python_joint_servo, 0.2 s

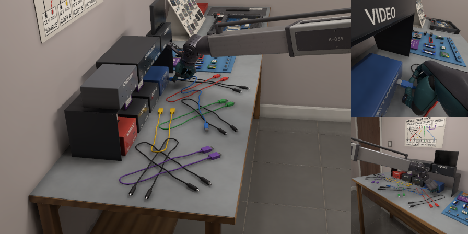R joints 18 76 300 -22 -44 88, 888 -299 21, 45 21 -87, 13 -98 -17, 0, tips 18 35 105, 19 57 104, 7 33 70, -8 29 64, -17 31 56. Torso joints 697. Base. Camera 150 1337 777, 37 -81 -46, -92 -39 -4
arm.servo_j([0.313, 1.324, 0.300, -0.391, -0.759, 1.539])
arm.gripper.move(0.000)
arm.move_thumb(0.018, 0.035, 0.105)
arm.move_index(0.019, 0.057, 0.104)
arm.move_middle(0.007, 0.033, 0.070)
arm.move_ring(-0.008, 0.029, 0.064)
arm.move_little(-0.017, 0.031, 0.056)
torso.move(0.697)
base.move(0.000, 0.000, 0.000)

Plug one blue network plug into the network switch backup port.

arm.servo_j([0.310, 1.325, 0.304, -0.393, -0.760, 1.543])
arm.move_thumb(0.021, 0.056, 0.090)
arm.move_index(0.023, 0.039, 0.090)
arm.move_middle(0.007, 0.032, 0.070)
arm.move_ring(-0.008, 0.029, 0.063)
arm.move_little(-0.016, 0.031, 0.058)
